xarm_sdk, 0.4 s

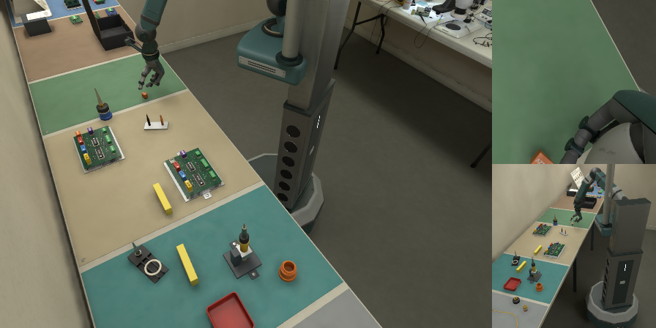R 489 305 44, 9 60 -80, -12 -79 -60, 18, tips 19 5 124, 20 37 109, 6 40 64. Base. Camera -426 1075 849, 33 -57 -75, -86 -51 1
arm.set_servo_cartesian([489.4, 304.9, 43.6, -143.0, 0.0, -8.3])
arm.set_gripper_position(160)
arm.move_thumb(19.1, 5.2, 124.4)
arm.move_index(19.8, 36.6, 109.5)
arm.move_middle(5.6, 39.9, 63.6)
base.move(0.0, 0.0, 0.0)

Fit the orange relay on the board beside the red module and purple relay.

arm.set_servo_cartesian([499.5, 304.2, 8.8, -143.0, 0.0, -7.8])
arm.set_gripper_position(161)
arm.move_thumb(20.1, 5.2, 124.4)
arm.move_index(20.2, 36.7, 110.0)
arm.move_middle(5.5, 39.9, 63.5)
